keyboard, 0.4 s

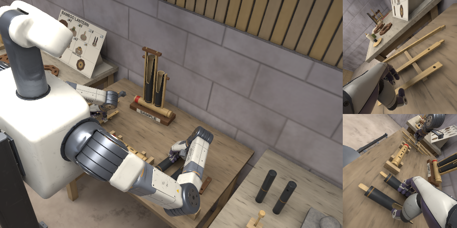R 142 1044 884, 11 99 -10, -75 15 64, 50, tips 14 14 124, 21 79 125, 4 80 125, -12 80 122, -28 82 109. L -271 1090 1189, 0 100 0, 79 0 -61, 14, tips 17 -26 107, 17 -68 108, 6 -43 74, -10 -41 65, -21 -39 60. Base. Camera 1133, 7 65 76, 99 -10 0

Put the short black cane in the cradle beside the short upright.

L> a1 r4 x1 thumb 0 1 2 index 0 -2 3 middle 0 0 3 ring 0 1 1
